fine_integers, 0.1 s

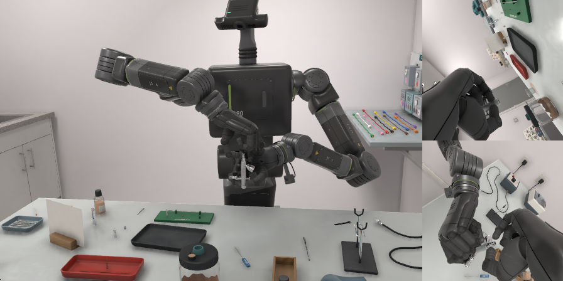R 441 -37 216, 2 4 -100, 3 100 4, 8, tips 18 31 106, 18 63 107, 7 44 73, -10 42 65, -22 41 58. L 446 -45 151, 91 -33 -24, 34 94 0, 0, tips 18 -35 106, 19 -54 108, 7 -45 63, -10 -43 56, -22 -42 51. Base. Camera 1378 -68 502, -97 -5 -24, -4 100 -4
44105,-3730,21584,529,31231,577,757,1793,3088,10618,1776,6307,10731,665,4382,7347,-1007,4179,6451,-2199,4060,5813,44556,-4516,15139,3180,17963,-2508,0,1820,-3490,10608,1882,-5445,10774,658,-4531,6293,-998,-4272,5585,-2203,-4156,5053,0,0,0

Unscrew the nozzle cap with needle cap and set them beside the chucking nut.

44157,-3766,21678,6190,30494,775,773,1782,3083,10618,1773,6238,10705,661,4381,7334,-1007,4079,6551,-2191,3980,5833,44594,-4502,15171,3175,17969,-2500,0,2012,-5492,9522,2400,-3445,8990,658,-4540,6296,-1046,-4219,5653,-2152,-4158,5094,0,-1,-1
